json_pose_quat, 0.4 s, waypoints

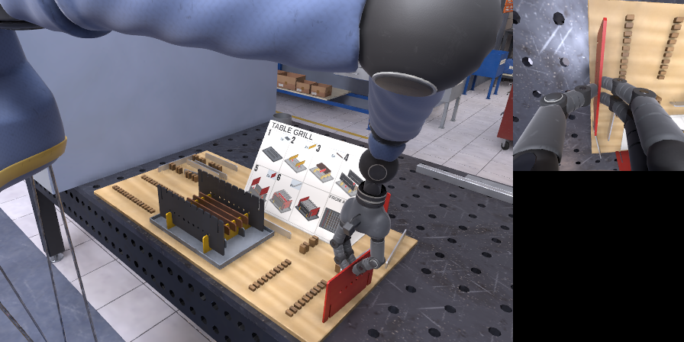R 388 -745 129, 3 7 -100, 39 92 7, 0, tips 0 -11 176, 15 10 178, -15 9 178. Base. Camera -388 -810 725, 83 34 -44, 38 -92 2
{"arm": {"position": [0.388, -0.745, 0.129], "rotation": [0.007, 0.200, 0.979, 0.035], "gripper": 0.000, "thumb": [0.000, -0.011, 0.176], "index": [0.015, 0.010, 0.178], "middle": [-0.015, 0.009, 0.178]}, "base": [0.000, 0.000, 0.000]}

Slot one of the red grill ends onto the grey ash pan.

{"arm": {"position": [0.396, -0.719, 0.164], "thumb": [0.000, 0.017, 0.160], "index": [0.015, -0.012, 0.167], "middle": [-0.015, -0.015, 0.166]}}
